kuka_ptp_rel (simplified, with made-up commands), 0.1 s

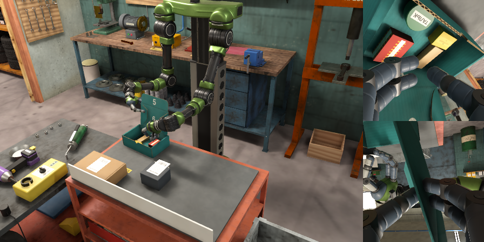R joints 11 -5 109 65 -62 -165, 508 -76 1018, 6 95 -29, -100 7 3, 2, tips 0 -11 143, 12 6 143, -12 12 145. L joints 3 28 67 68 -82 129, 634 69 947, -18 -58 -79, 57 -72 39, 10, tips 0 13 143, 12 -14 145, -12 -14 145. Torso joints 674. Base. Camera 1723 1177 1968, -67 -53 -52, -60 80 -4

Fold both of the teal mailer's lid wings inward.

R: GRIP(0.0)
L: PTP_REL {A1 -0.58, A2 -0.26, A3 -1.21, A4 -0.55, A5 1.53, A6 -2.02}
L: GRIP(4.7)
L: SET_thumb({thumb_x 0.0, thumb_y -10.3, thumb_z -4.2})
L: SET_index({index_x 0.0, index_y 8.0, index_z -3.8})
L: SET_middle({middle_x 0.0, middle_y 8.1, middle_z -3.8})
